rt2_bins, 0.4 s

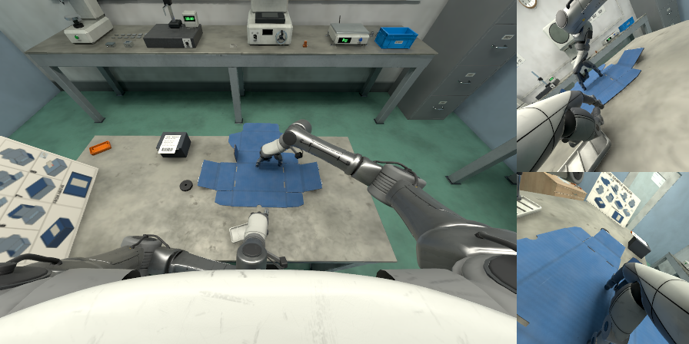R 605 -49 17, 2 0 -100, 1 100 0, 61, tips 10 -1 134, 15 105 136, 7 47 79, -11 43 70. L 313 -11 10, 17 -1 -99, -98 10 -17, 0, tips 27 -86 102, 31 -119 131, 5 -43 71, -11 -41 63. Base. Head 0 56. Camera 121 0 677, 56 0 -83, 0 -100 0

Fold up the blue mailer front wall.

0 128 128 128 128 128 128 100 128 128 128 128 128 128 128 128 128 128 128 128 134 128 120 128 130 128 255 128 128 128 128 128 128 128 128 128 128 128 128 128 128 128 128 128
